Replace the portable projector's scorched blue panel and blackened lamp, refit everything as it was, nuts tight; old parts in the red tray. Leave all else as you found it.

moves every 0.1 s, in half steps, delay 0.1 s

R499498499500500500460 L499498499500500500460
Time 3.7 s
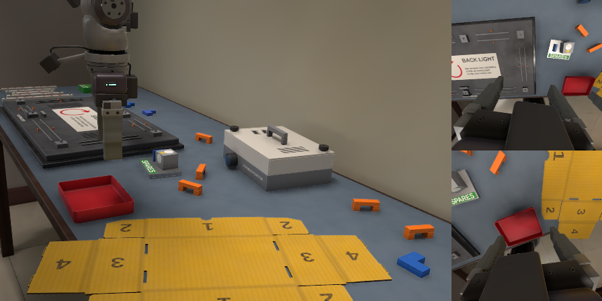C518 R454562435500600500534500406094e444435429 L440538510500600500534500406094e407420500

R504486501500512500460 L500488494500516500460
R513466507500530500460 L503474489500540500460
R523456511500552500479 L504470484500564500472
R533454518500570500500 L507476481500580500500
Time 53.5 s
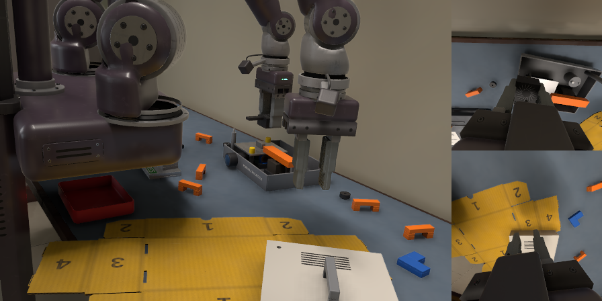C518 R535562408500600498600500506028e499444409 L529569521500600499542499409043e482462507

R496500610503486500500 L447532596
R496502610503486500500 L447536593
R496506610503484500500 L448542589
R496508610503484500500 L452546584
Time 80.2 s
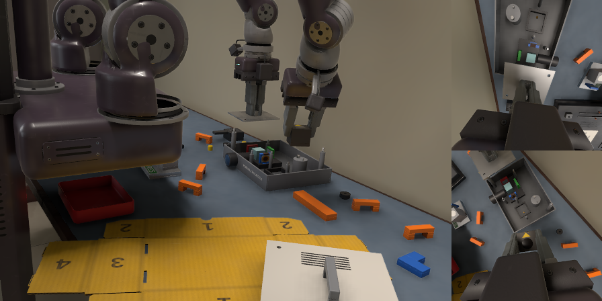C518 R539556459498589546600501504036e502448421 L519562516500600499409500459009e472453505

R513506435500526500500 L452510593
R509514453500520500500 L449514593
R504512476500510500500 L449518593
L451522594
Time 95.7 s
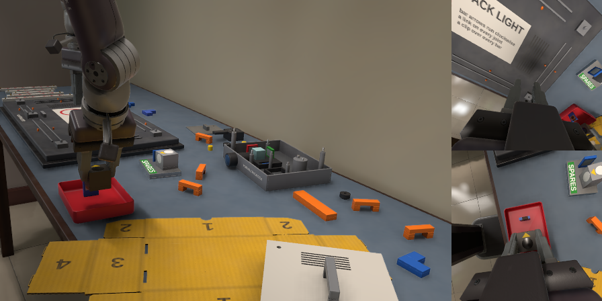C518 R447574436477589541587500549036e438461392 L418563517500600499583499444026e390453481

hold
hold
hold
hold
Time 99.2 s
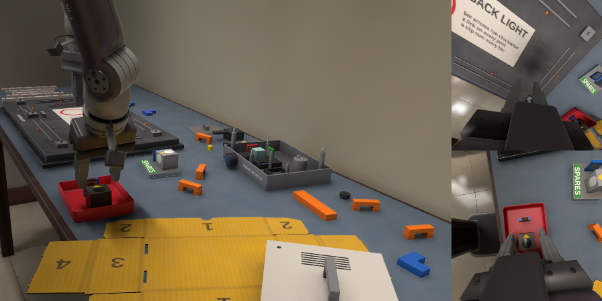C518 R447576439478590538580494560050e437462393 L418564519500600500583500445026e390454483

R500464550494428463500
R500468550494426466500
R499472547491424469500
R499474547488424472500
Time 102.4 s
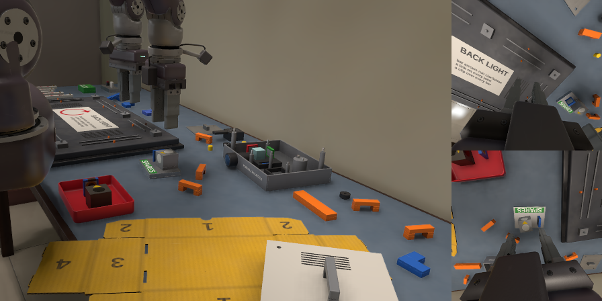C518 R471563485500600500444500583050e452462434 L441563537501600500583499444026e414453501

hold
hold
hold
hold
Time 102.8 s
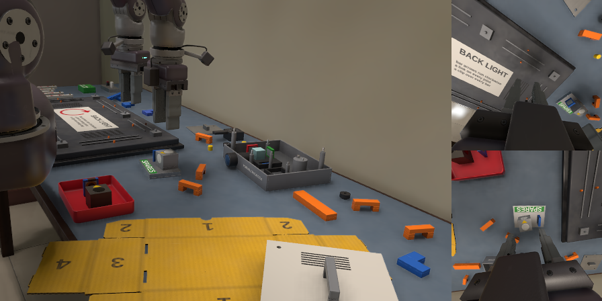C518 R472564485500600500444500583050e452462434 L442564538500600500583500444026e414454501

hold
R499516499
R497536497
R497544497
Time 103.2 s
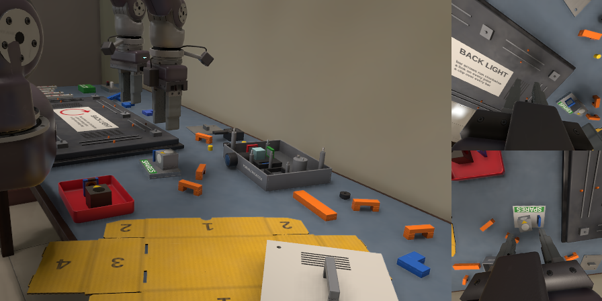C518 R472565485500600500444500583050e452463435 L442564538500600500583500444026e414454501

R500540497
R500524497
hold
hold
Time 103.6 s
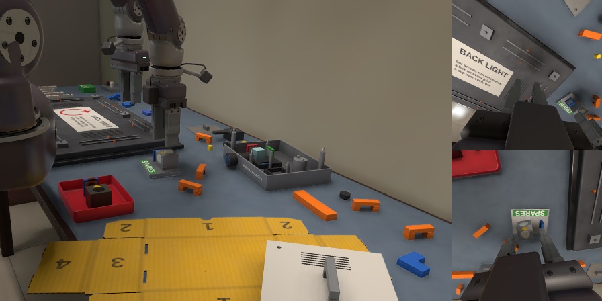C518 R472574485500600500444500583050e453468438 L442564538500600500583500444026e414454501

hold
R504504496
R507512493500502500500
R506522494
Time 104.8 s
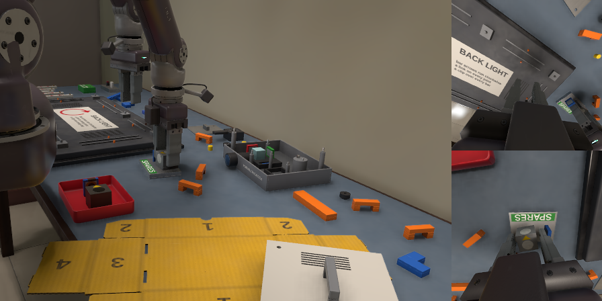C518 R473584484500600500445500583050e455474441 L442564538500600500583500444026e414454501

hold
R499498499500500500460 L500498497500500500492
R499498499500500500460
R499498499500500500460
hold
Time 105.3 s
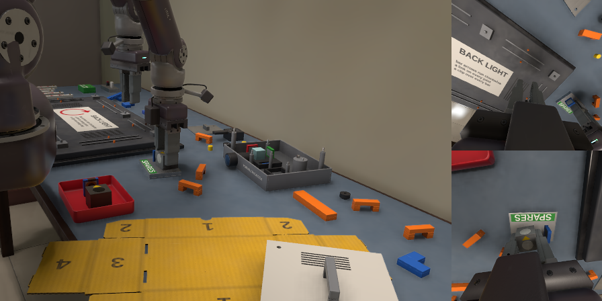C518 R473584484500600500445500583036e455474441 L442564538500600500583499444018e414454501

R504488493500504500500 L504492490500504500500
R510470484500512500500 L512480473500508500500
R521454464500528500500 L526480450500516500500
R534450441500550500500 L541492426500526500500
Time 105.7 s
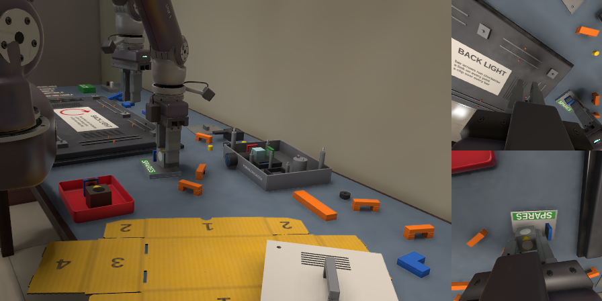C518 R474581483500600500448500586036e455472439 L443562535500600500581499442018e414452499

R547452423500566500500 L549504411500532500500
R555456411499576501500 L553514407500534500500
R558460408499580501500 L553520407500534500500
R556464407497582500500 L551526407500534500500
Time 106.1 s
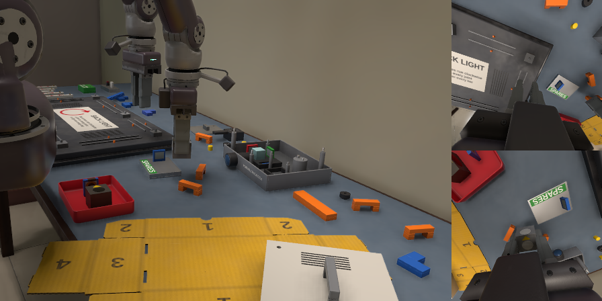C518 R483571468499600501492499600036e459461428 L454563518500600500567500426018e419451490

R558466406499584499500 L548530410499532499500
R559468404499584499500 L545534416499530499500
R559470404497582500500 L535538434499524499500
R559472404497584500500 L523538456499516499500
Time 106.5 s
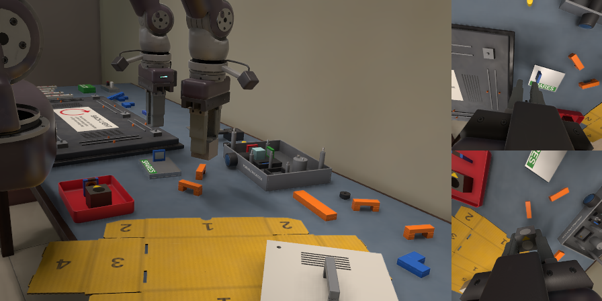C518 R496564448500600501551499586036e463454414 L464569499499600501547501412018e428455483

R559474404497584500500 L512530476499508499500
R559478404497586500500
R556482407497582500500
R552488414499574499500
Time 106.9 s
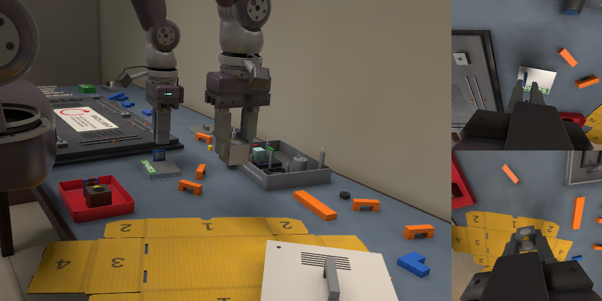C518 R508559427499600501592500539036e467451403 L467576493499600500540501408018e433459481

R544496428499562499500
R532504450499546499500 L500500500
R519508469499528499500
hold
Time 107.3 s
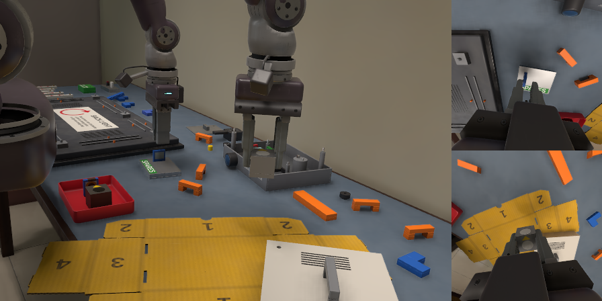C518 R518558412500600501600500493036e471451396 L468576493500600500540500409018e433459481

L497498500
hold
hold
hold
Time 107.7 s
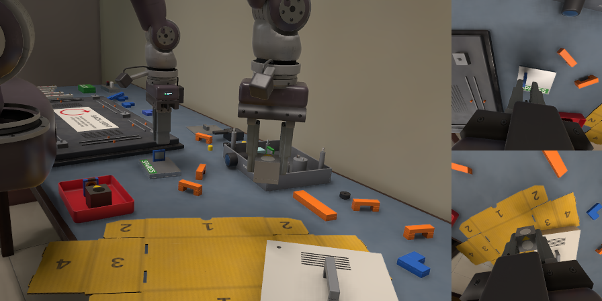C518 R519559411500600500599500489036e472451395 L468576493500600500540500409018e433459481

hold
L499498501
R499498501
hold
L497500500
hold
L497500500
L494506503500498500500
L492516503
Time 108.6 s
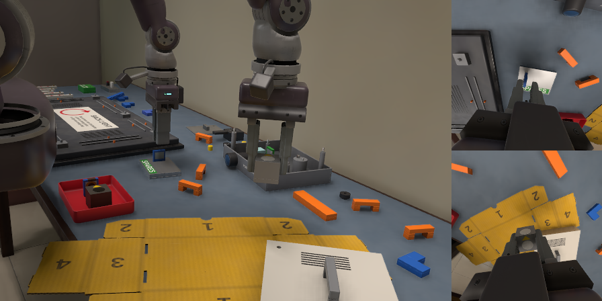C518 R519559411500600500599500489036e472451395 L467576493500600500541500409018e433459481

L493526502500498500500
L497532500
L497530500
L497524500
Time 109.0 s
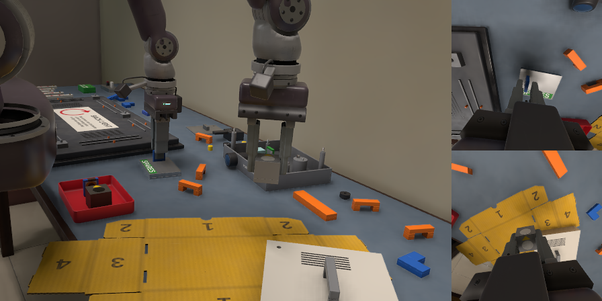C518 R519559411500600500599500489036e472451395 L466582494499600500542500409018e435462482

L499510499
L499502499
hold
hold
L499498501499500499482
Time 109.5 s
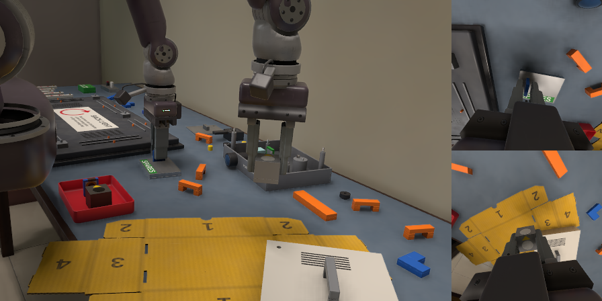C518 R519559411500600500599500489036e472451395 L466585494500600500542500409018e437465483

hold
L499498499500500500500
hold
hold
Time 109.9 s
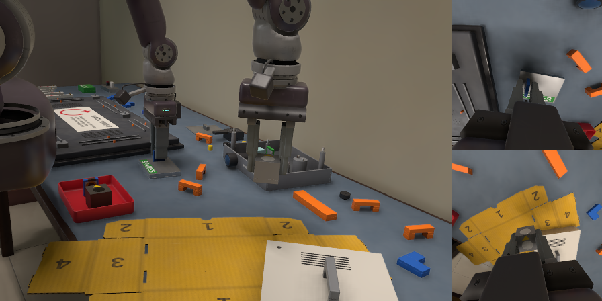C518 R519559411500600500599500489036e472451395 L466585494500600500542500409018e437465483

hold
hold
hold
L497494500
L497486500
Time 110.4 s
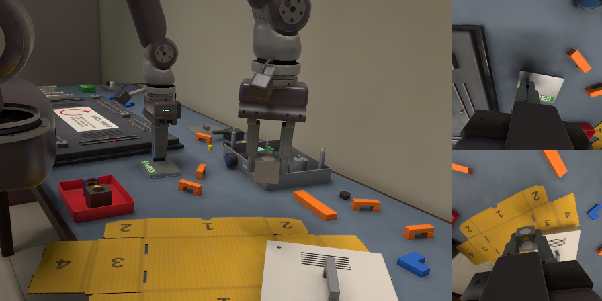C518 R519559411500600500599500489036e472451395 L466584494500600500542500409005e437465483

L501472496
L508456489
L519442474
L532434456
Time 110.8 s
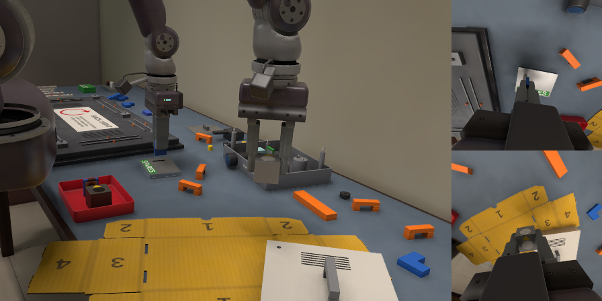C518 R519559411500600500599500489036e472451395 L468577492500600500542500409005e434461481

L543432441
L551434433
L552442431
L551452433
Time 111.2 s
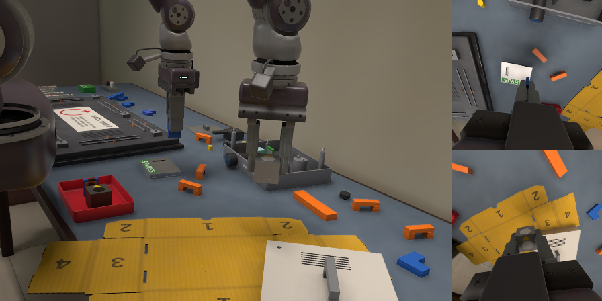C518 R519559411500600500599500489036e472452395 L478563479500600501542501409005e432454473

L544470440
L533490454
L521502473
R497496500
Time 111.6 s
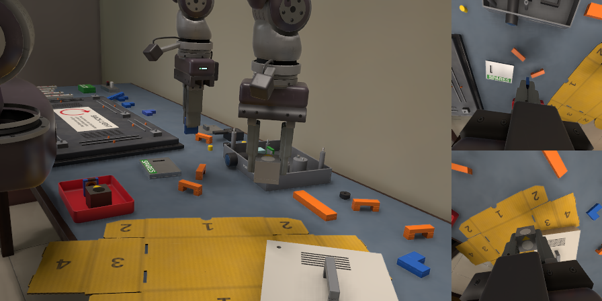C518 R519559411500600500599500489036e472452395 L486558468499600500542501409005e434454466

hold
L497500500
L497500500
hold
B501500500
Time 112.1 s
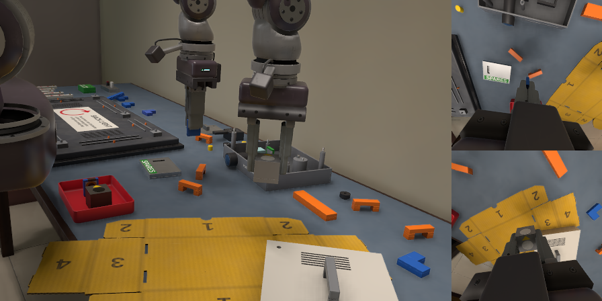C518 R519559411500600500599500489036e472451395 L487559467500600500542500409005e435455466

B508501500
B520502500
B534504501
B546505501
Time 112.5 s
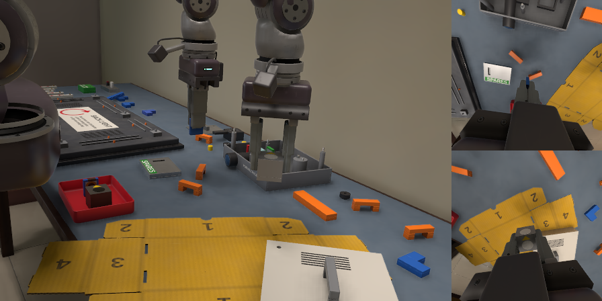C518 R521558412501600501599499489036e475451398 L489558469500600500542500409005e439455468

B554506501
B558507501
B559507501
B556506501
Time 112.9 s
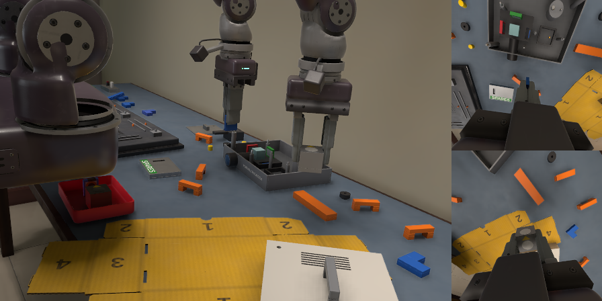C518 R541559427500600500599500489036e494451411 L509559483500600500542500409005e457455481

B549505501
B538504501
B526503500
B512502500
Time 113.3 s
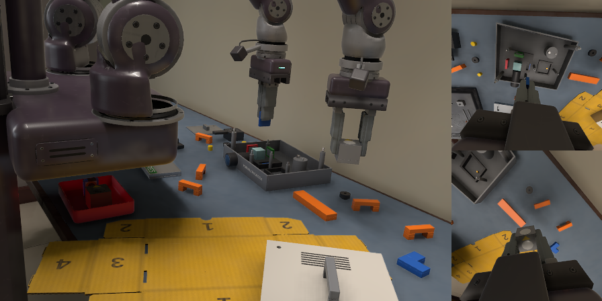C518 R559559440500600500599500489036e511451424 L526559496499600500542500409005e474455494

hold
hold
hold
hold
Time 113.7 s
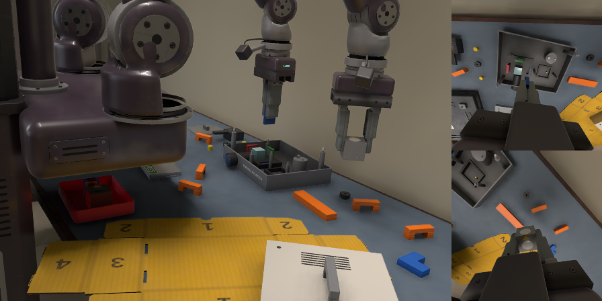C518 R560558441500600500599500489036e513451426 L528558498500600500542500409005e476454496

hold
hold
hold
hold
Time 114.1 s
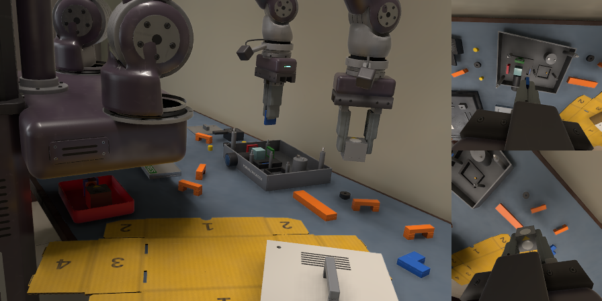C518 R560559442500600500599500489036e514451426 L528559498500600500542500409005e476455496

hold
L497518497
L494542494
L493566493500502500500
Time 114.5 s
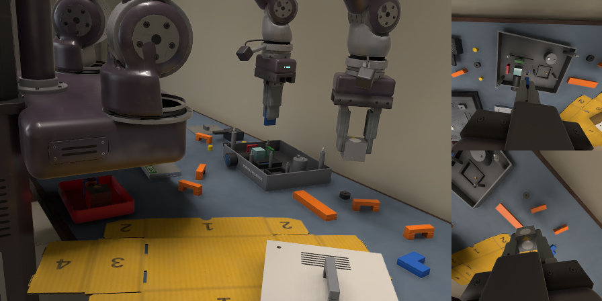C518 R560559442500600500599500489036e514451426 L528560498500600500542500409005e477455496

L494580492
L494572494
L497552497
L499526499
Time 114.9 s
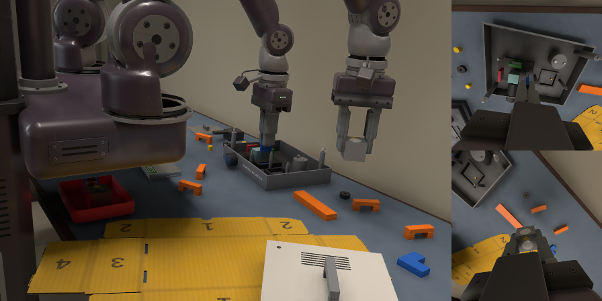C518 R560559442500600500599500489036e514451426 L527576496499600500541501409005e484464495

L497508500
hold
L497498500
hold
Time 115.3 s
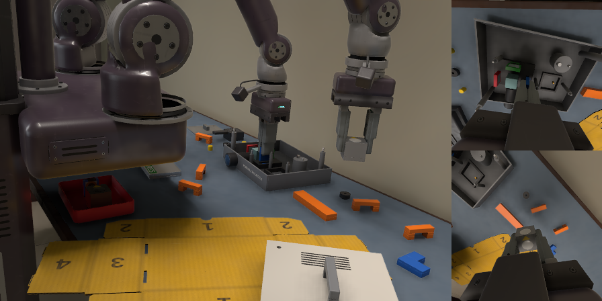C518 R560559442500600500599500489036e514451426 L527580496500600500541500409005e486466495

L497502500
L496506499
L496510499
L497514500
L497516500
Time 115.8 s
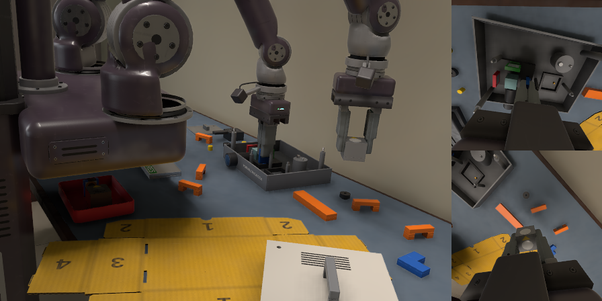C518 R560559442500600500599500489036e514451426 L527581496500600500541500409005e486467495

L497514500
hold
hold
hold
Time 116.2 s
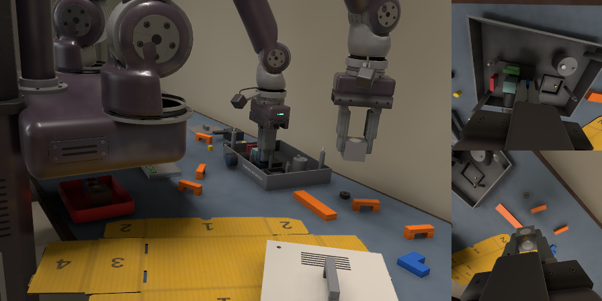C518 R560559442500600500599500489036e514451426 L527584496500600500541500409005e487469495

L497502500500500500510
L497502500500500500505
hold
hold
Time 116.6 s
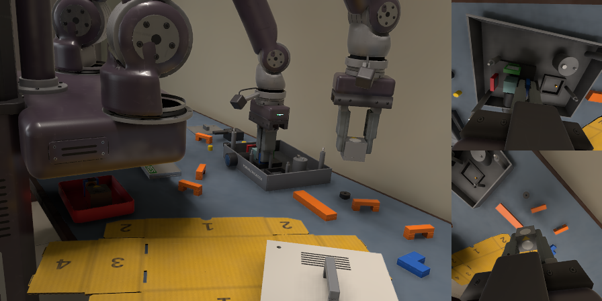C518 R560559442500600500599500489036e514451426 L527584496500600500541500409010e487469495

R497496503 L497492500
R489484514500494500500 L497472500
R477476530500488500500 L497452506500504500500
R463482553500482500500 L484440531500518500500
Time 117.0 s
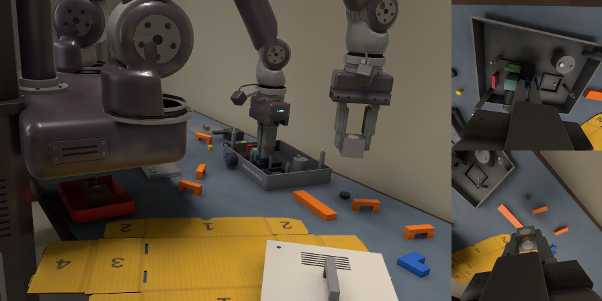C518 R559557444500600500600500492036e513451426 L527581496500600500541500409010e486468495

R452494573500474500500 L469440561500534500500
R446506584500470500500 L456456586500550500500
R445516586500470500500 L450476601501560501500
R444524585501470501500 L447490607501562501500
